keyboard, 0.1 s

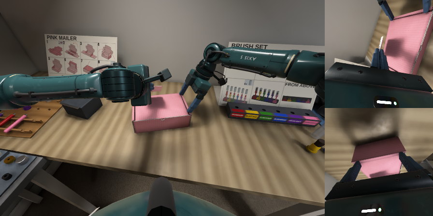R 101 351 441, -38 92 -6, 16 0 -99, 109. L -43 256 401, 22 54 81, 7 82 -56, 0. Base. Head 0 42. Camera 1221, 0 67 75, 100 0 0

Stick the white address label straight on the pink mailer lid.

L> d5 f1 s1
